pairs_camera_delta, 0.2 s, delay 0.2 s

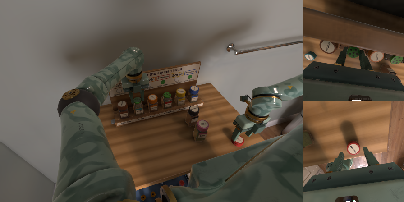R 375 144 642, 3 73 69, 96 -21 19, 59. L -66 -8 721, 3 72 69, 96 -21 18, 36. Base. Camera 609, -2 -72 -69

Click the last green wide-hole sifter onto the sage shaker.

R: position x=+0 y=+0 z=+0 rotation rx=+0.0 ry=+0.0 rz=+0.1 | L: position x=+1 y=+13 z=+12 rotation rx=+0.1 ry=+0.0 rz=+0.0 grip=-12 | base forward=+0 left=+0 turn_left=+0.0
